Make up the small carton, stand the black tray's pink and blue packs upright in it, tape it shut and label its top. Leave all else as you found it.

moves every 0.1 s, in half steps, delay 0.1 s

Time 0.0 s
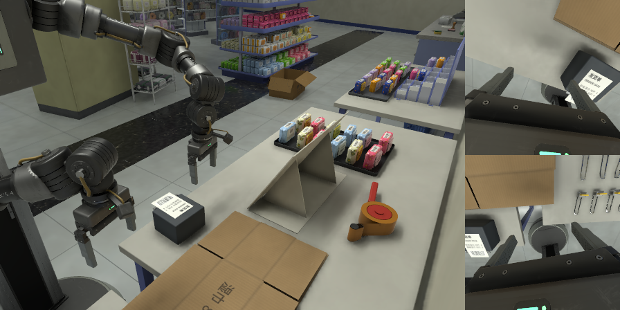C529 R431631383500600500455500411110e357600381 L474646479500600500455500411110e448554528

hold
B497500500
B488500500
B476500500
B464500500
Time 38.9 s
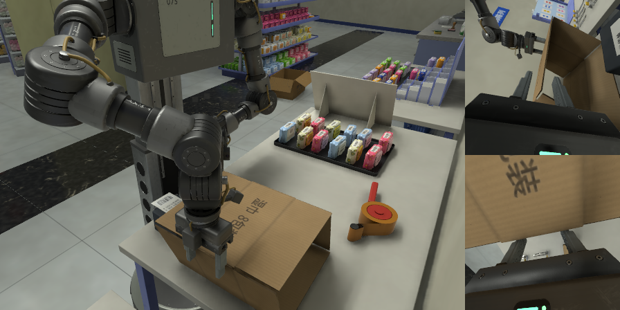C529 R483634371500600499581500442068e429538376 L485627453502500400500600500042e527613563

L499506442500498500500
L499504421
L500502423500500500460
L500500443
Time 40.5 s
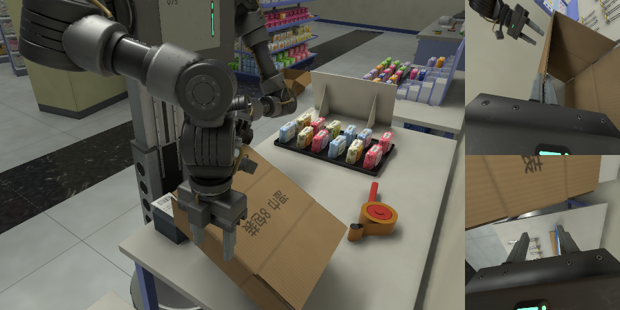C529 R489606356501600500584500446055e435516375 L501599423497527404464590526003e545604535

R510438494499460494500 L548452464519500531500
R502438503500456496500e489448505 L549460465519500531500
R496434509500454496500e485438507 L551466461522500531500
R491432520499452498500 L551476461524500532500
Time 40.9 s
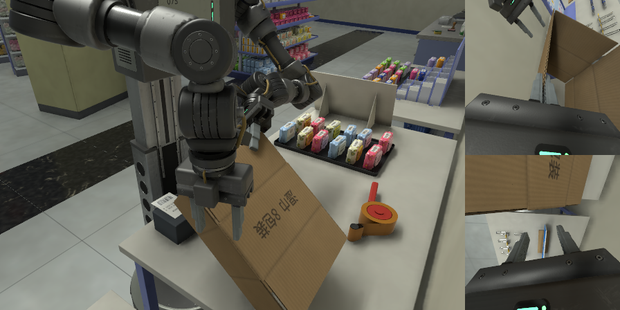C529 R491591354505600500597496475055e433503376 L512587414489540409444573539003e565583521

R485432528499450498500 L551484464525500534500
R481438542500450500500 L547494469525500534500
R481444556498452501500 L545500470525500534500
R486454569498452504500e480450513 L543510471524500532500
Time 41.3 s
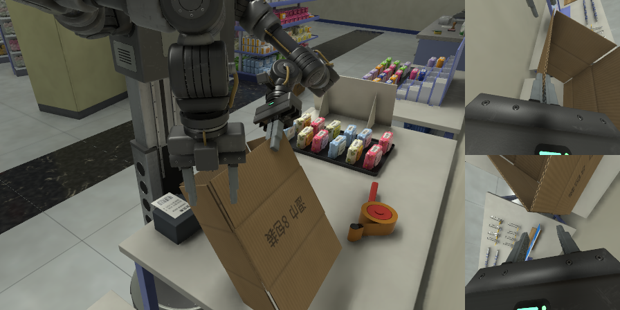C529 R488578361505600501599494509055e427493378 L521585407478552417430550550003e571571513

R490466576498452504500e492448517 L540518473523498533500
R497486584499452506500e507462515 L536530475523498533500
R502504588497452507500e519478512 L533538477523498533500
R505510570497462507500 L528548481523500533500
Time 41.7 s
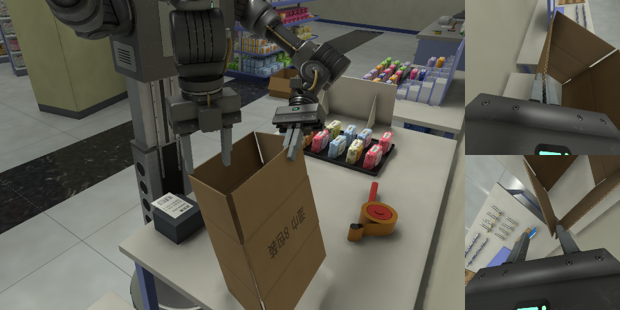C529 R486573374503600500593497538055e426486380 L528588402467558425422527556003e571567509

R505508539500478504500 L523558484523500533530
R504502514501492502500 L514544489517498525500
L504522495
L500504500
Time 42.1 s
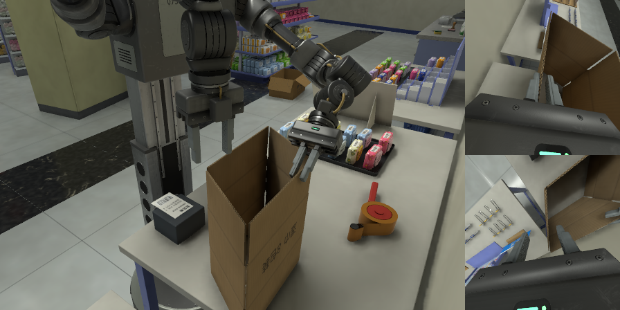C529 R487574384500600500584501554055e429485381 L533598399454560435419501558021e569566505

L499498503
R501500502 L504486507
L509470511500500500522
L515446517
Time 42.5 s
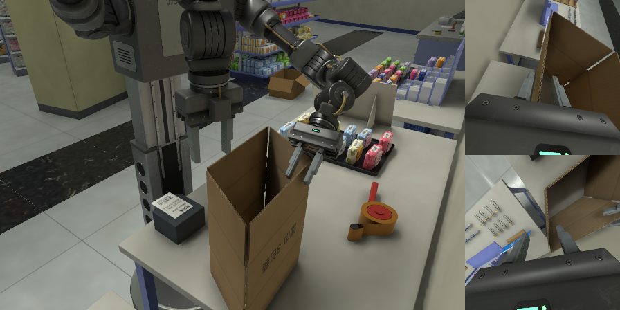C529 R487574384500600500584500554055e429485381 L533598399454560435418500558033e569566505

L515426521
R498516501 L510424520498516489500
R498538501 L502442518500540477500
R497554499 L495460519499556468500e513400457
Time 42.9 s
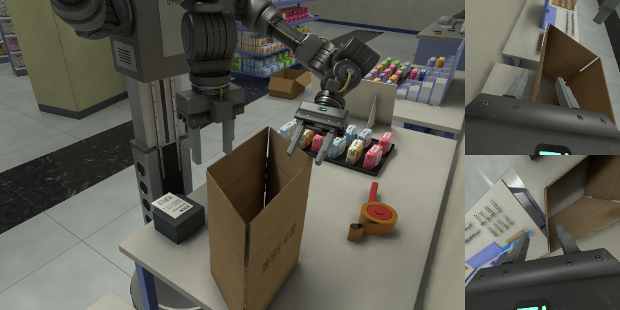C529 R487576384500600499584500554055e430487380 L536584404452562437423504563055e574555504

R498560497 L491470524500560465500e514386461
R499548498 L489478532500558465500e513382468
R501528502 L490482541500558465500e508384479
R500510504 L490492548499558463500e501396478
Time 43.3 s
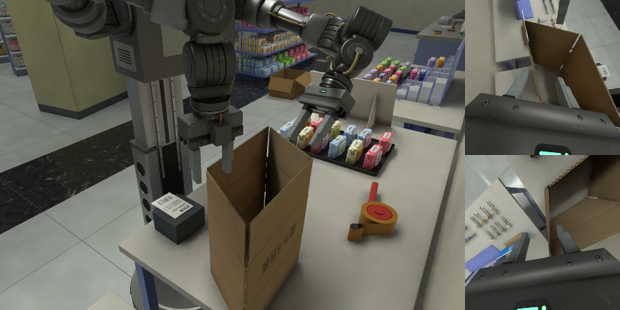C529 R487586383500600500584500554055e431492379 L534579408447572456452518586055e577538498

L489498551499560463500e490406480
L490504548500558465500e481414481
L491510546501558464500e479428478
L492514545501558464500e476430480
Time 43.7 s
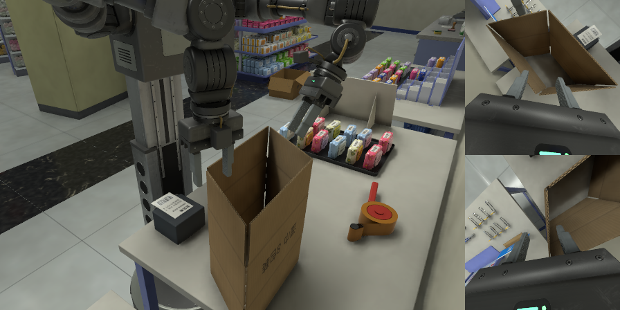C529 R487588384500600499584500554055e432493379 L532578417453585476495525597055e576519495

L492514545500560465500e470432478
L495512545500560465500
L495512545499560463500
R500500500 L496514543499558463500e462442481
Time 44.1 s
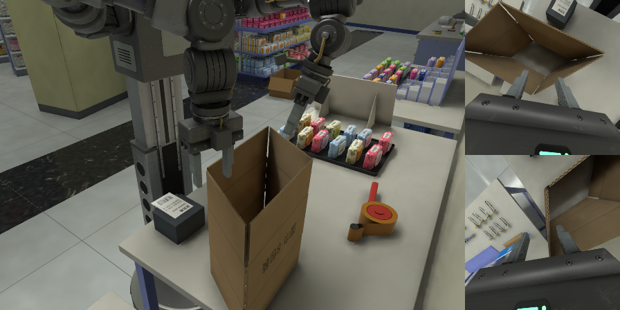C529 R487588383500600500584500554055e432493379 L531581426469595492540521589055e570506491

L496514540500558465500e462442484
L494518544501554467500
L489522551499548472500
L491522543499532479500
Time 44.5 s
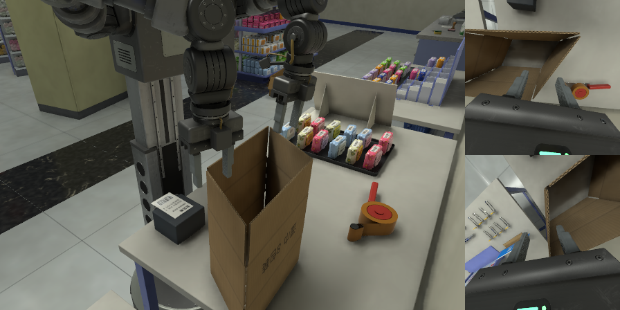C529 R487588383500600500584500554055e432493379 L530584436494600500578505562055e563495487

L496518528
L499510510501504497500
hold
hold
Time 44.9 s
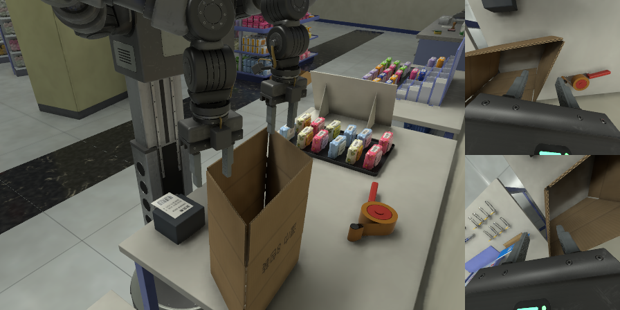C529 R487588384500600500584500554055e432493379 L529587441500600500584500554055e562495487

L498500501
hold
hold
hold
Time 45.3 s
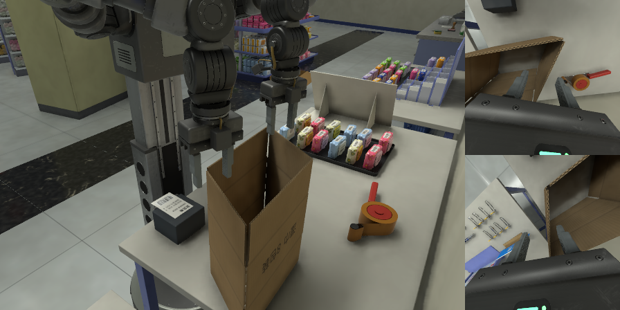C529 R487588383500600500584500554055e432493379 L528588441500600500584500553055e562496487

R508500505500508500500 L507500503500508500500
R516500507500516500500 L513500506500516500500
R520500509500522500500 L518500510500520500500
R520506509500520500494 L518506510500520500494
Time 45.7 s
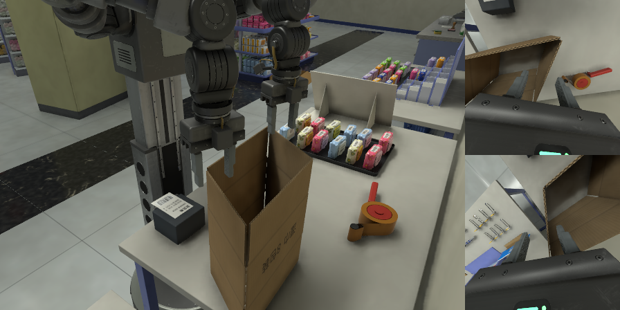C529 R489588384500600500588500548055e434494379 L530588442500600500588500548055e564495488

R511536507500514500500 L513536506
R504566502500506500478 L504566502500506500479
R499576498 L500576500
R500564496500500500487 L501562497500500500492
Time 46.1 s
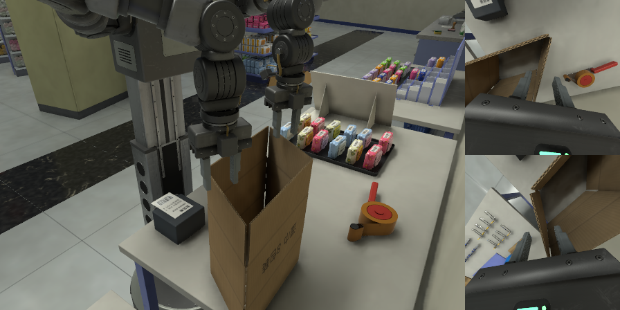C529 R491596386500600500591500541034e437501378 L532596443500600500591500541034e565502487

R499538498 L499538498
R499516503 L499518503
hold
hold
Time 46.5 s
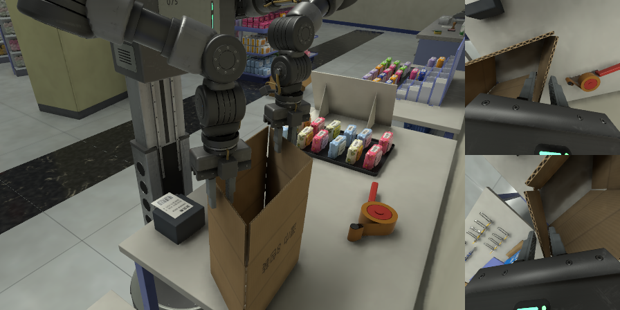C529 R491603385499600500591501541027e438504378 L532603442500600500591500541027e565506486

R500500500
R502500499500500500473 L501500497500500500473
hold
hold
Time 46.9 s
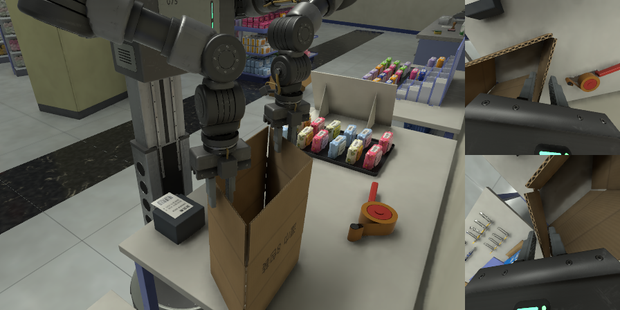C529 R491603385500600500591501541027e438505378 L532603443500600500591500541027e565506486

hold
hold
R498500501 L498498501
hold
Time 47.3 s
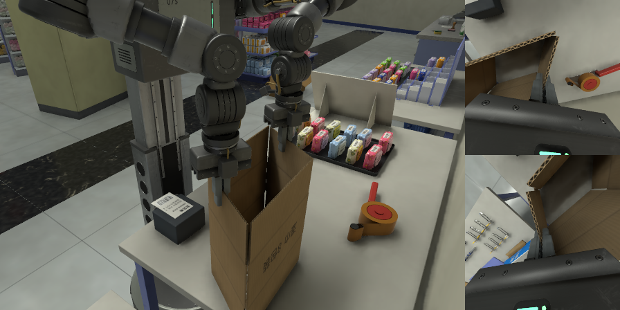C529 R491603385499600500591501541003e438505378 L532603443500600500591500541003e565506486

hold
R500482500e499484503 L500482500
R500452500e494462506 L500452500
R501424502e489446509 L501424502
